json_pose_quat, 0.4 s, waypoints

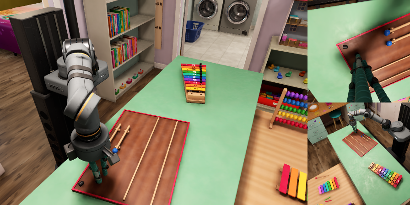R 523 -387 52, -4 6 -100, -53 85 7, 21. Base. Camera 875 -711 665, -36 73 -58, 89 46 2
{"arm": {"position": [0.523, -0.387, 0.052], "rotation": [0.009, 0.273, -0.961, -0.036], "gripper": 0.021}, "base": [0.000, 0.000, 0.000]}

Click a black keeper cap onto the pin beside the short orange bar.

{"arm": {"position": [0.524, -0.394, 0.048], "rotation": [0.007, 0.273, -0.961, -0.029]}, "base": [0.000, -0.001, 0.000]}
